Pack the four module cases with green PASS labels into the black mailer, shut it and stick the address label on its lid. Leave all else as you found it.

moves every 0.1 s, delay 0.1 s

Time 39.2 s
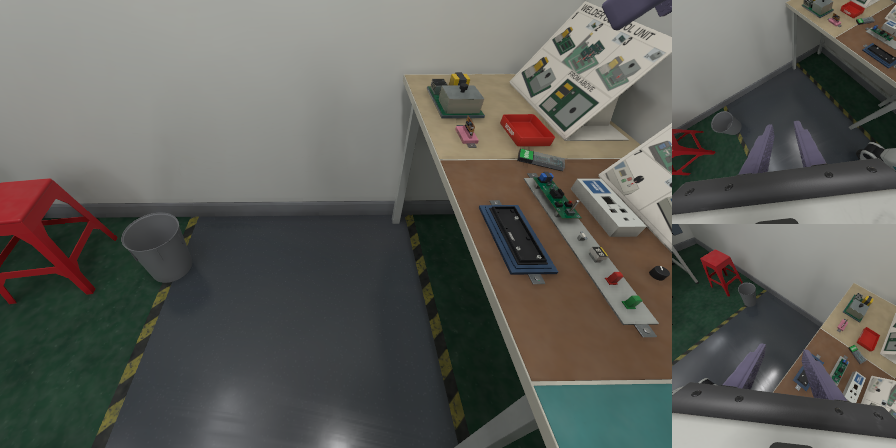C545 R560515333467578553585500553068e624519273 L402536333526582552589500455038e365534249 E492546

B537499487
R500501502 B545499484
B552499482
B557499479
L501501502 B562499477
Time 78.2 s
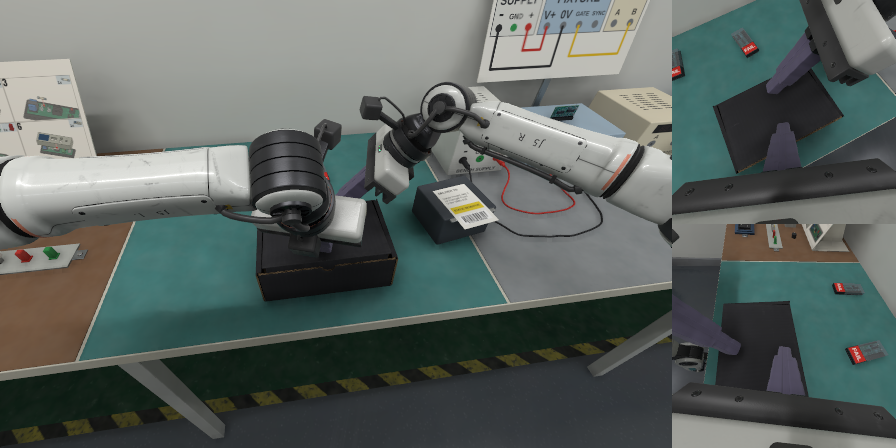C546 R493601361438578508511499599000e590550305 L493600339509588546598500480000e413540294 E492546

L500506499
L500503499
hold
hold
R504490499 L500492498
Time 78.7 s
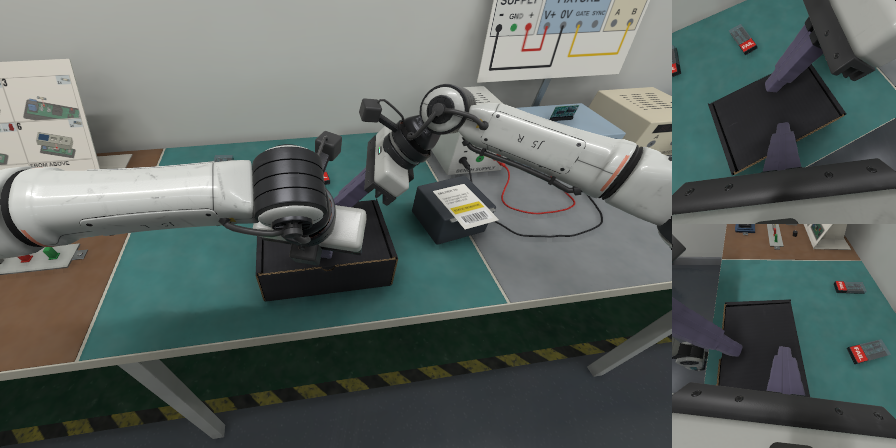C546 R493601361439579507511500599000e590551305 L493602339509588546598500480000e413541293 E492546

R508478499500500500540 L499482495
R513467499502500499540 L498469493
R518465498505500497540 L496461492500501500500
R524474497510500495540 L486462494501506500500
R529487495514500492540 L475469499502510499500
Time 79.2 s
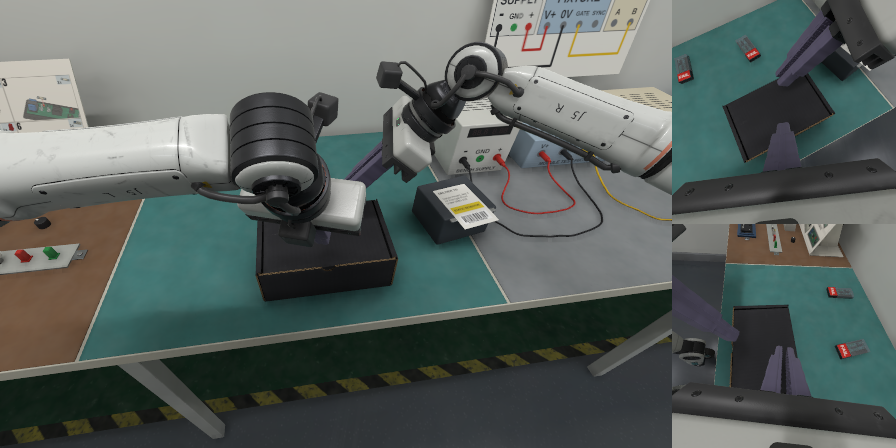C546 R500587360441580512511493599019e595545303 L491588336511588546597500478000e411535293 E492546

R532497493516500491521 L465481505502511499500
R535502492516499491500 L459492509502511499500
R539506491515499491500e530494474 L458497510502511499500
R540507491515499491500e531494470 L460499509502511500500
R541507490516498492500 L469498507501508500500
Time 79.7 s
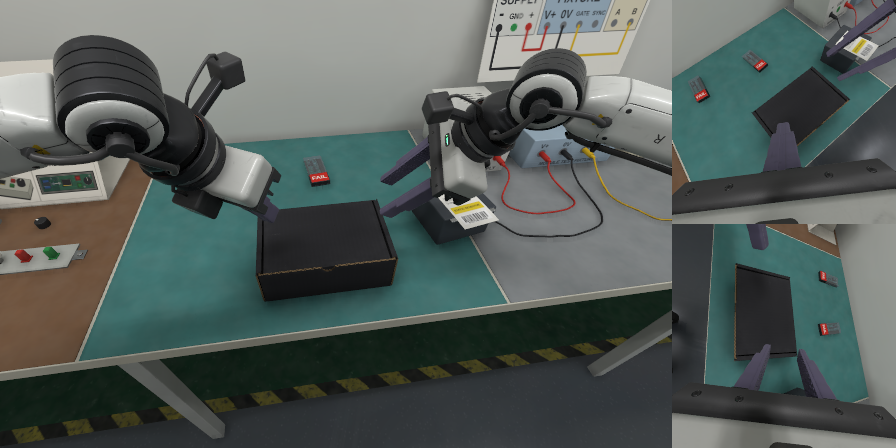C546 R520587355455581537507462592050e611540291 L470580339522586546591500458000e389534281 E492546

R542507489515498491500 L480497505501505500500
R544508489515499491500 L490498502
R545508490516498491500
R547508491516498492500 L500500500500500500500
R548507491515498492500
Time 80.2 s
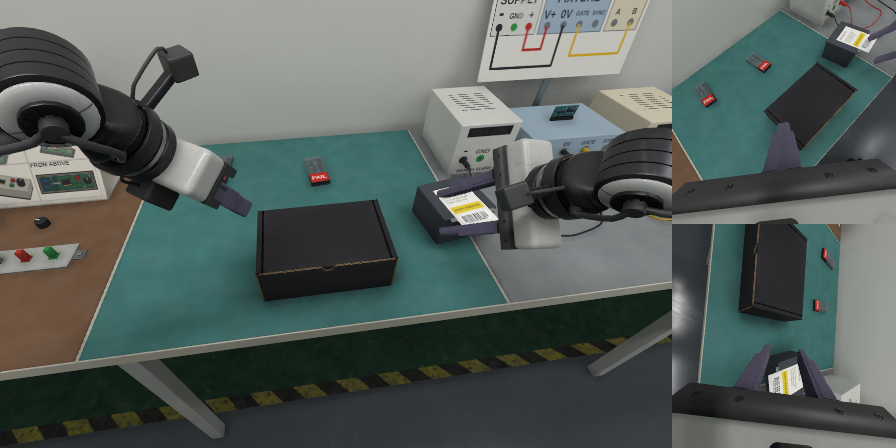C546 R545591349467573560495435576050e627539269 L463579341526585546587500451000e381535273 E492546

R549508493515498491500
R546508497515498492500
R533508503512498494500
R519507507508499496500
R507504506
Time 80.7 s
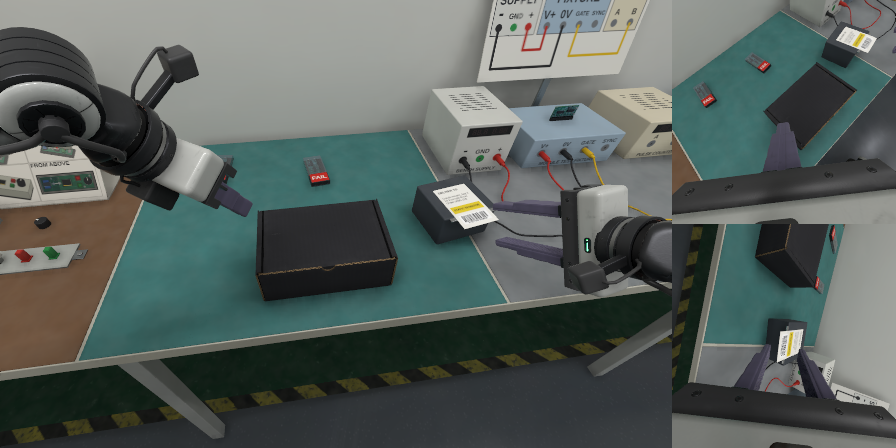C546 R567595348473558576482419556050e634533244 L463579341526585546587500451000e381535274 E492546

R502501503501500499500
hold
hold
R498505505
R496510511
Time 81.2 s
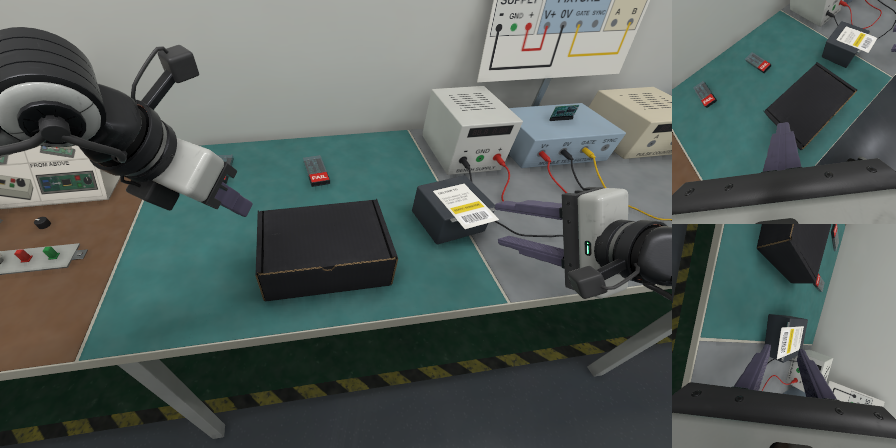C546 R568596349473557578481418554050e634533244 L463579341526585546587500451000e381535274 E492546

R495512515
R495510517
R494507516
R495504515
R496503513
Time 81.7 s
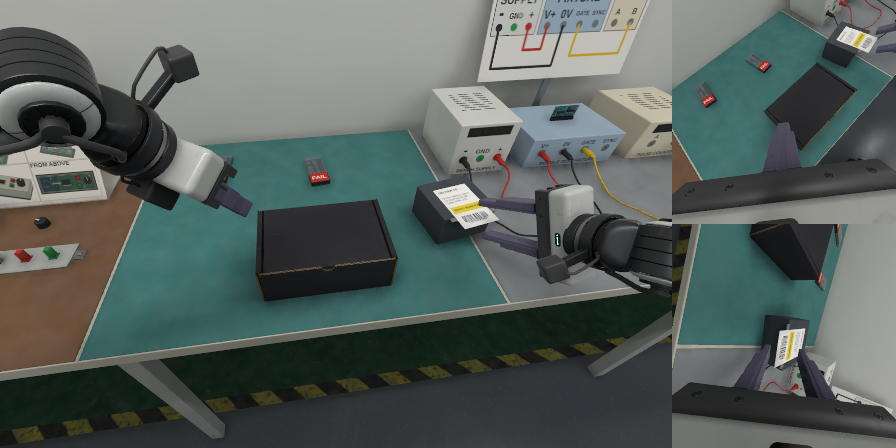C546 R565601358473557578481418554050e633537254 L463579341526585546587500451000e381535274 E492546

R496502510
R498501506
hold
hold
R499500500500500500460
R500500500500500500460
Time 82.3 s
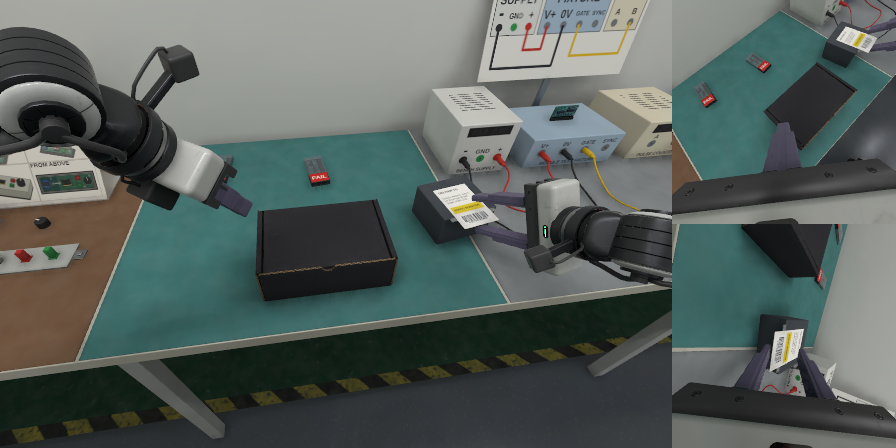C546 R564602362474557578481418554050e631539258 L463579341526585546587500451000e381535274 E492546

R500500500500500500460
R500500500500500500460
R500500500500500500477
hold
hold
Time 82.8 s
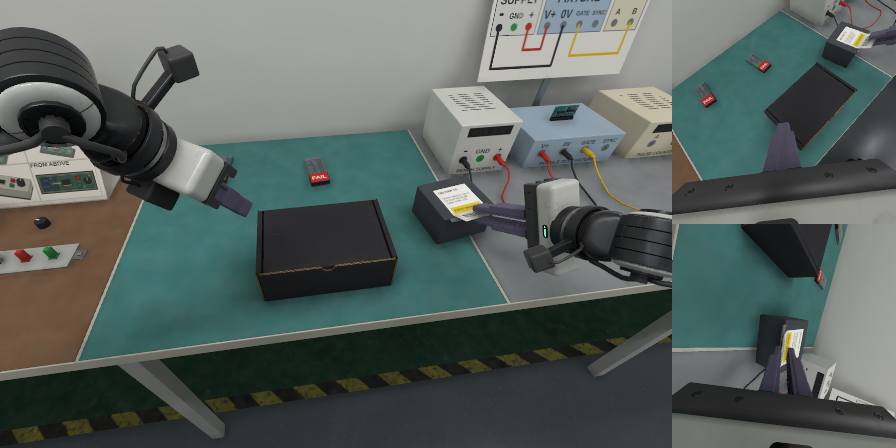C546 R564602362474557578481418554010e631539258 L463579341526585546587500451000e381535274 E492546

hold
hold
hold
R501493495 L505507505500501499500
R503485489 L510513509501502499500
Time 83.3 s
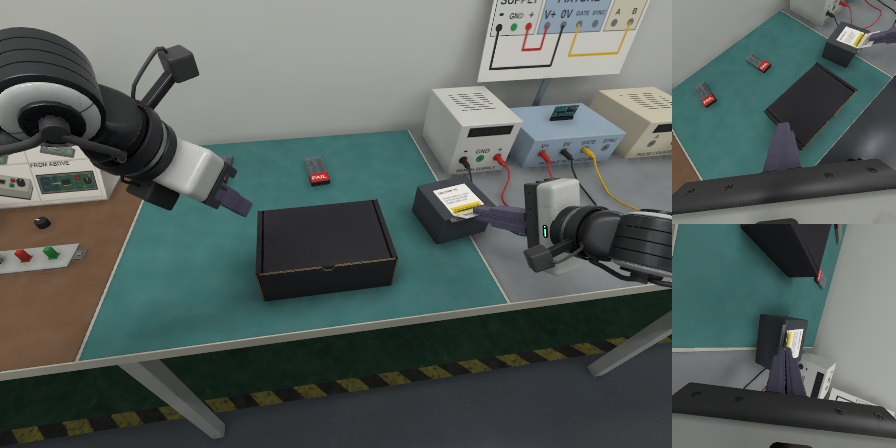C546 R564601362473557578482418554000e631539258 L463579341526585546587500451000e381535273 E492546

R506477482 L514514509501503500500
R509471476 L516512508500503501500e511502511
R511468469 L511507504
R512467465499499500500e504484452
R508473469497495501500
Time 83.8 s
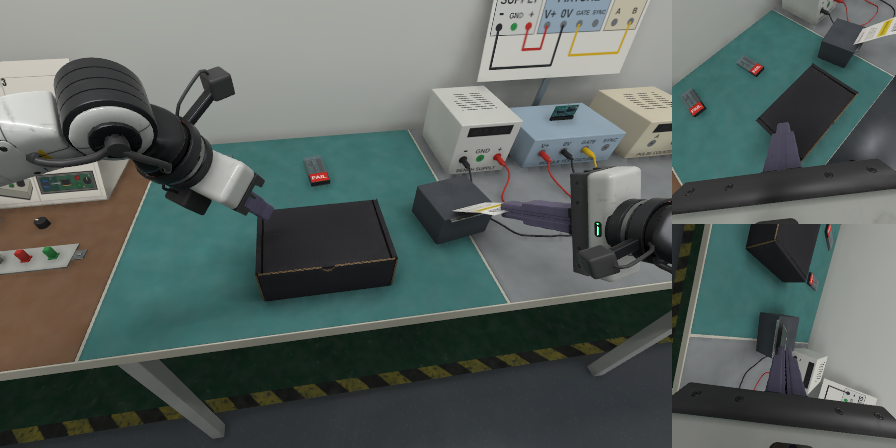C546 R568587348474558577481418554000e634532243 L469586345527585545585500448000e386537278 E492546

R503479476495491501500
R499486484494488501500 L500501501
R496489490494486502500
R493490493493485503500
R489490493492484503500
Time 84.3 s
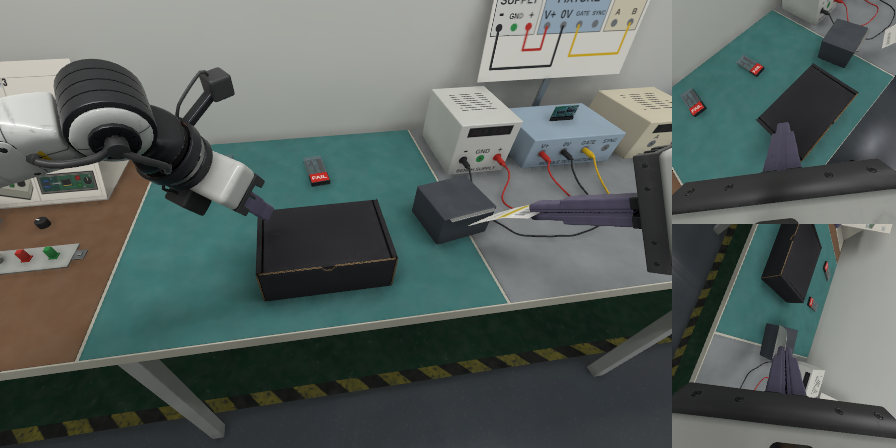C546 R569577338458564565472423558000e634525229 L469586345528585545585500448000e386537278 E492546

R484490495493483503500
R481490498494482504500
R479492500494482504500
R477493502495483504500
R475495504495483505500
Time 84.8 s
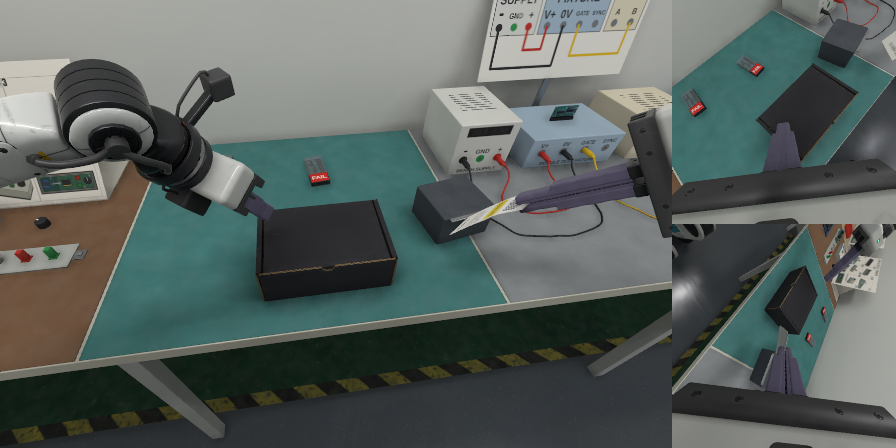C546 R559572336437567538458428556000e634530240 L469586345527585545585500448000e386537278 E492546

R474496505496483505500
R471496506498483505500
R469497507499483505500
R466498508500483505500
R463499510502483505500e480509543
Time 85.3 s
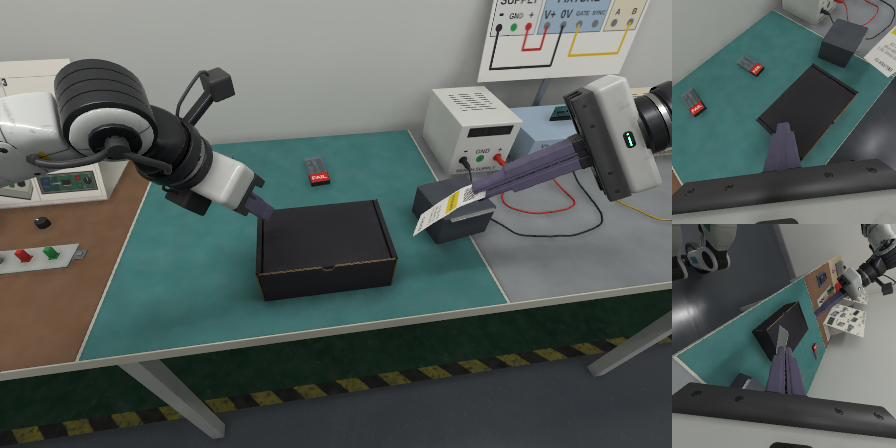C546 R543570339422562511448426543000e630537263 L469586345527585545585500448000e386537278 E492546

R460500511504483505500e476508543
R457501512506484504500e473510541
R453503513508485503500e469510540
R451503514510486503500
R450503514512488502500
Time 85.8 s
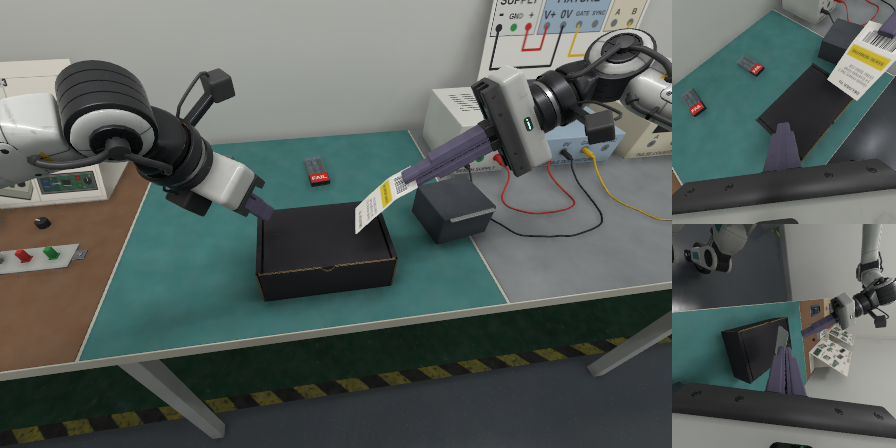C546 R519570346417555490444419517000e615543286 L469586345527585545585500448000e386537278 E492546

R451504514513490500500
R461506511511493500500
R473509508508495500500
R487508505505498499500
R496503502
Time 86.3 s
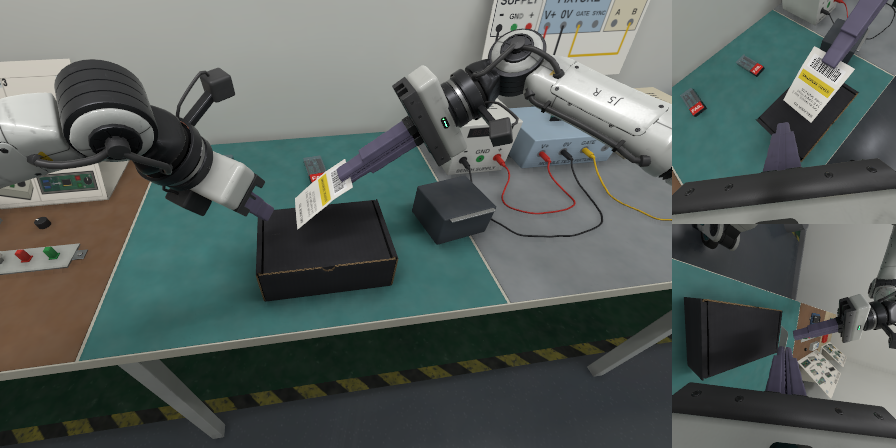C546 R498574352419557487444418492000e598546301 L469586345527585545585500448000e386537278 E492546

R500500500501500500500
hold
R500500500
hold
R498506499
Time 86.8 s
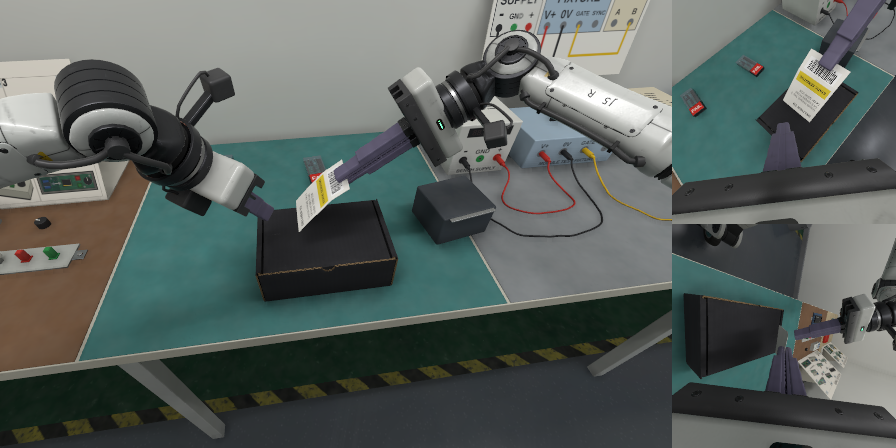C546 R498574352419558488443418491000e598546301 L469586345528585545585500448000e386537278 E492546

R495514498
R492521498500501500500
R491524498e498509499
R496523498e499507499
R501521499e501506498
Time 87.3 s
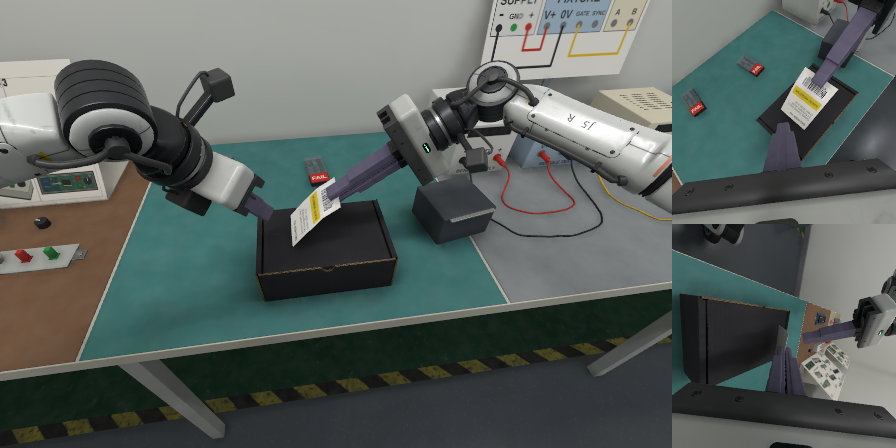C546 R494584351419558488443418492000e597550301 L469586345528585545585500448000e386537278 E492546

R505519501 L505505501
R508518501 L512511504
R509517502 L520519507
R508518502 L528526509
R506517501 L524527507
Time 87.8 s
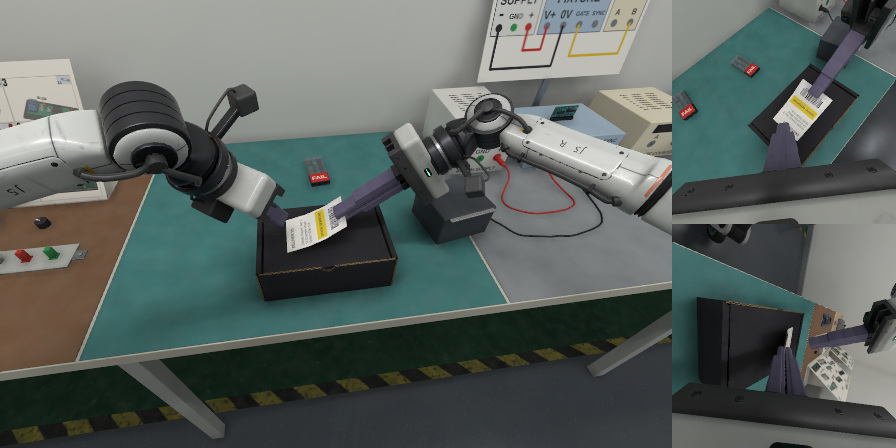C546 R498594351419557488443418492000e598554299 L476592347527585545585500448000e390540281 E492546

R505515501 L514523504
R503510500 L506518502
R502504500 L503513501
L501508500
L500505499500501500500
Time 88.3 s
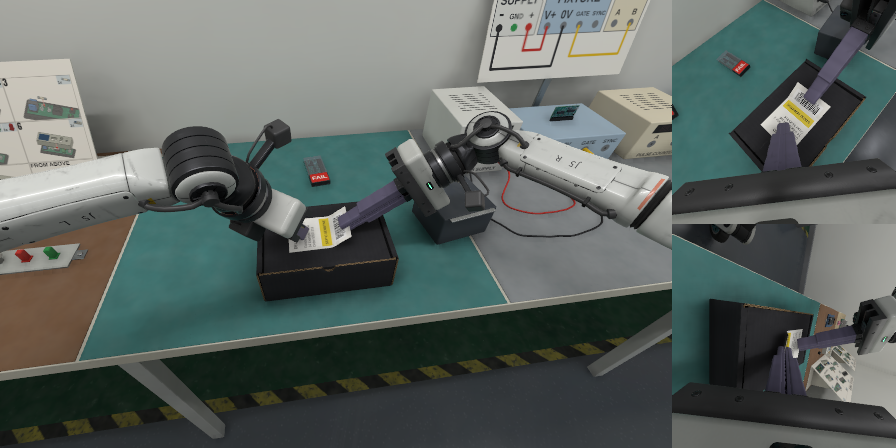C546 R499600352419557489443418491000e598556298 L482602349528585545585500448000e396546285 E492546

hold
hold
R501499500499500500514
hold
hold
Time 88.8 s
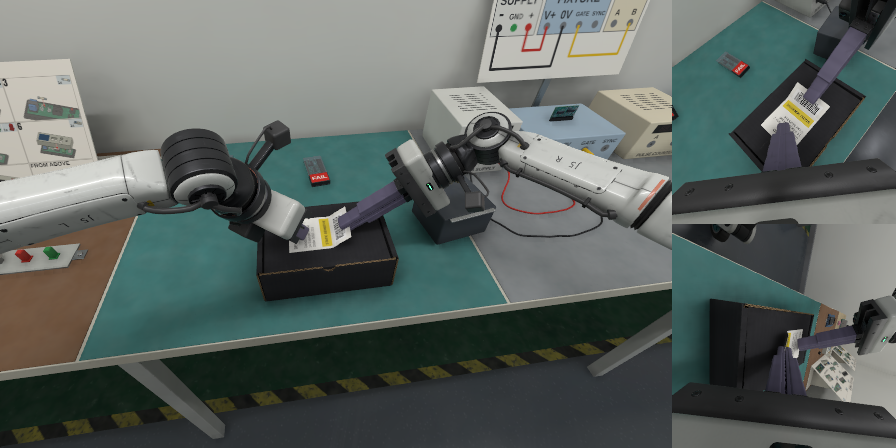C546 R499600352419557489443418491000e598557298 L482602349528584546585500447000e396546285 E492546

hold
hold
hold
R504500501
R511498502
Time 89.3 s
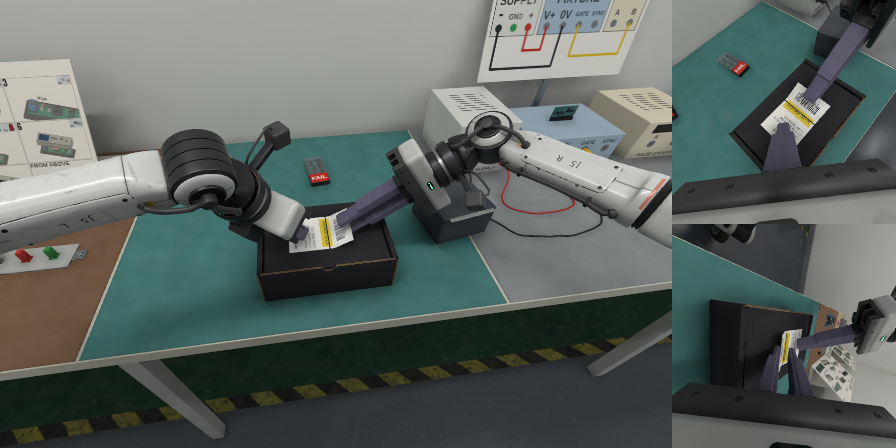C546 R500600352419557489443418492014e598556298 L482602349528584546585501447000e396546285 E492546

R520494503
R529486505
R535477505 L500502500
R538471502 L501495500
R537467497 L505489500
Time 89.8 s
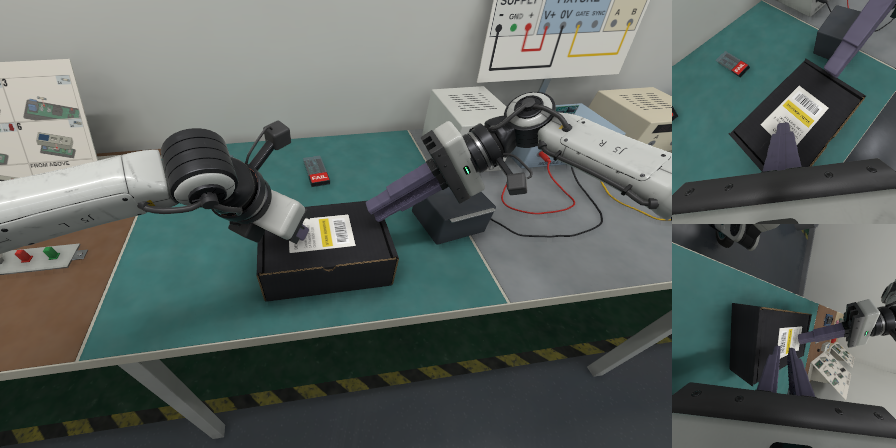C546 R515592353419557489443418492014e604553295 L482602349528585545585500447000e396546285 E492546

R532467484 L515488502
R526471476 L522495503
R519479478e519487483 L520503503
R511486485 L513509502
R504494493 L505512501
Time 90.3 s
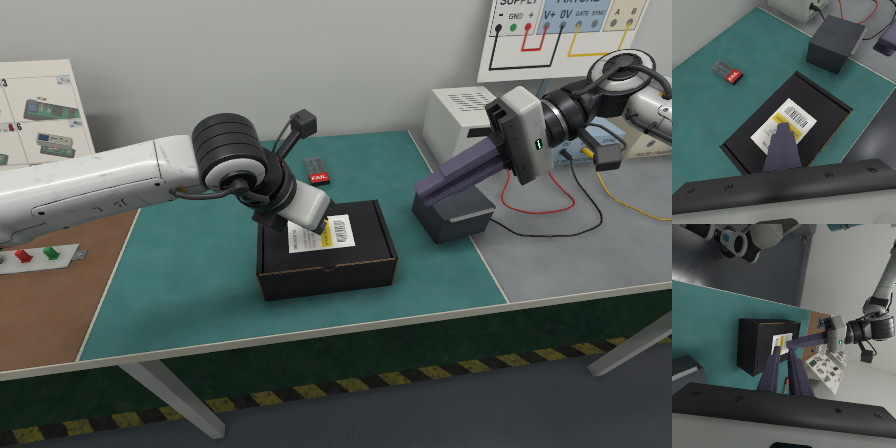C546 R529577345419558489443418492014e616546285 L490600350528585545585500447000e403545289 E492546

R501499498 L502508500
L501496501
L505489501
L515489502e512491507
L522495503
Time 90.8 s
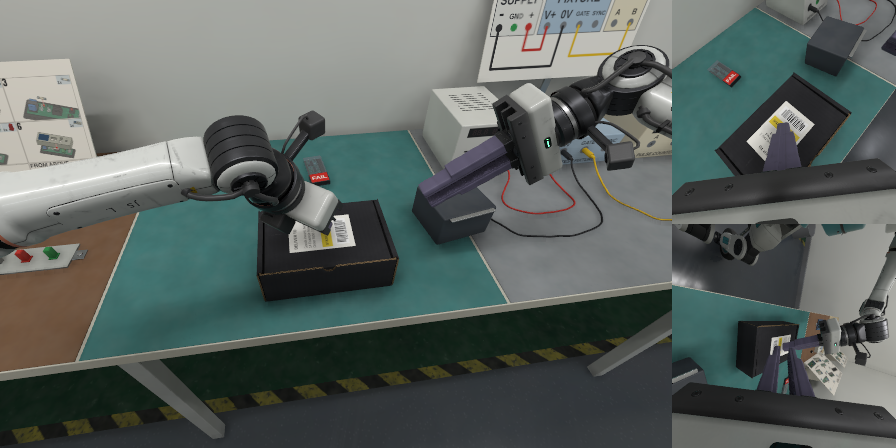C546 R530576343419557489443418492014e617545284 L493599351528585545585500447000e405545290 E492546

L520503503
L513509502
L506512501
L501510500
L500505500
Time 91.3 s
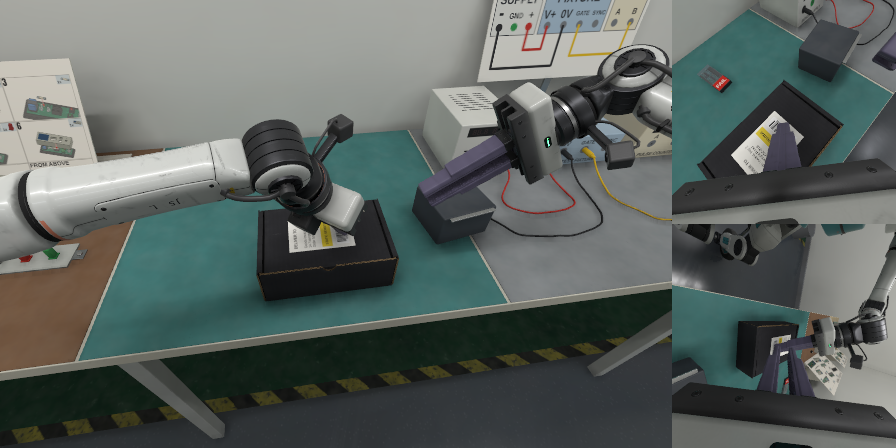C546 R530576343419557489443418492014e617545284 L501602352528585545585500447000e413545293 E492546

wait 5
R500500501
hold
hold
R500501501500500500540 L500495499499500500540
R500501501500500500540 L498485499499500500540
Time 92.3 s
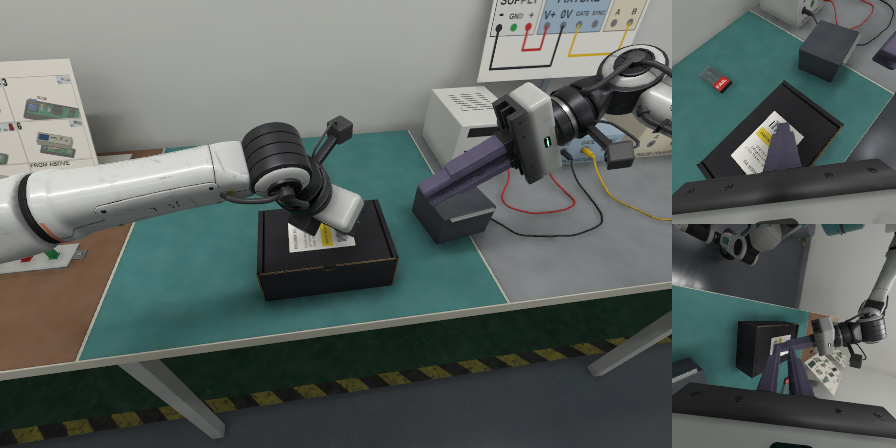C546 R530576344419557489443418492014e617545284 L501602352528585545585500447000e412545293 E492546

R500500500500500500540 L492470498500500500540
R500499500500500500540 L483463494500500500540
R500500500500500500534 L474464492500500500535
L467468490
L466470489
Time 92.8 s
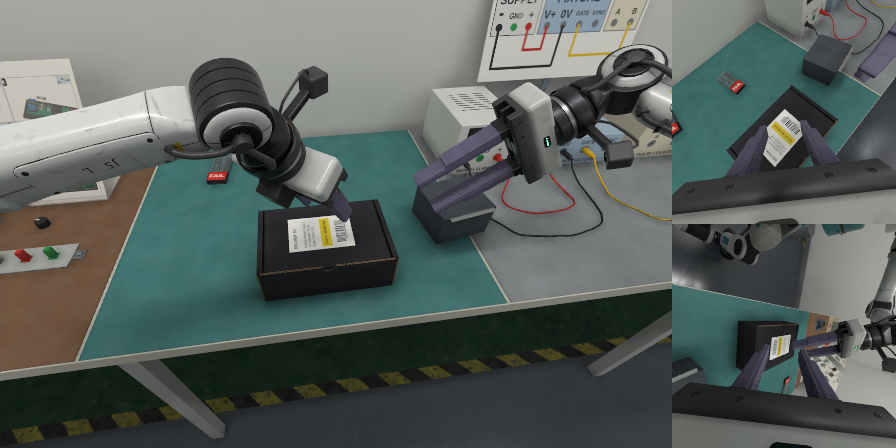C546 R530576344419557488443418492054e617545284 L492585349528585545585500447060e405538291 E492546

L468472490
L475478493
R500500500 L483486495
L492493497
hold
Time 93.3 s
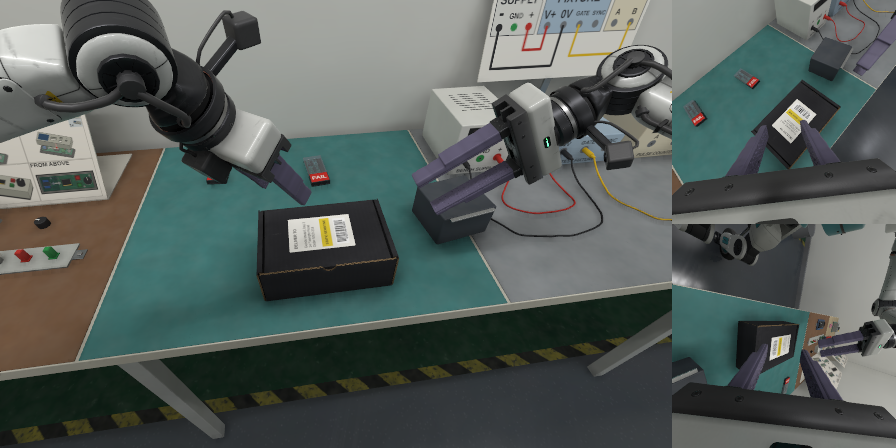C546 R530576344419557489443418492060e617545284 L478573345528585545585500447060e393533284 E492546

hold
hold
hold
hold
hold
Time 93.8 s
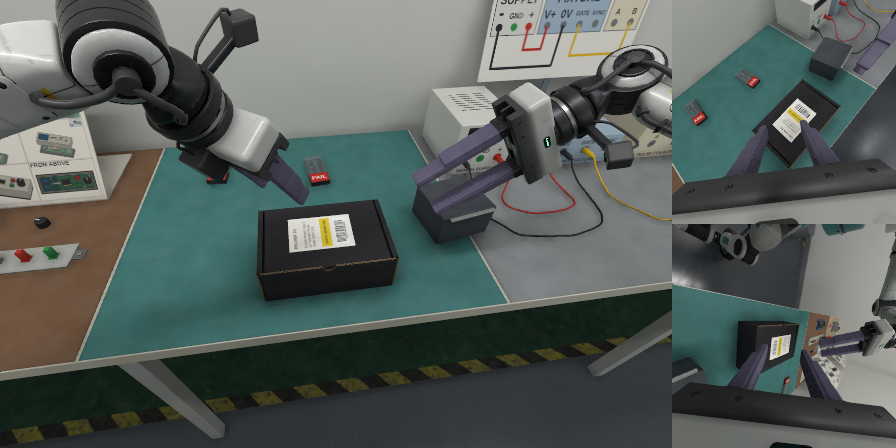C546 R530576344419557489443418492060e617545284 L478573345528585545585500447060e393532283 E492546

hold
hold
hold
hold
hold
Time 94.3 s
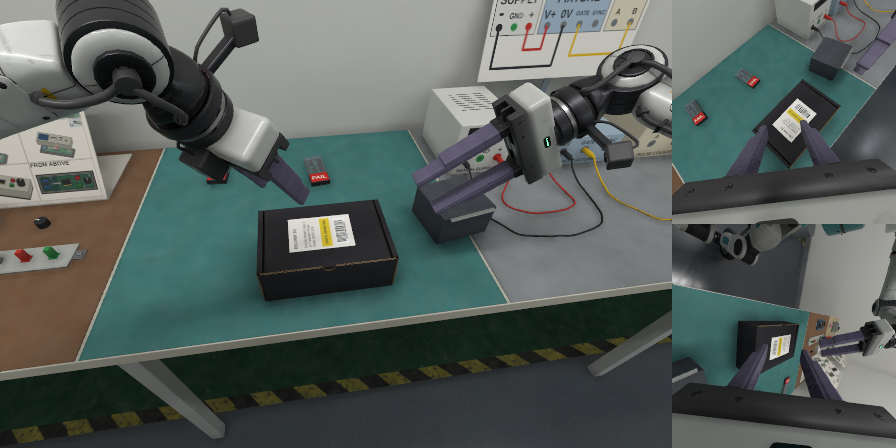C546 R530576344419557489443418492060e617545284 L478573345528585545585500447060e393532283 E492546

done
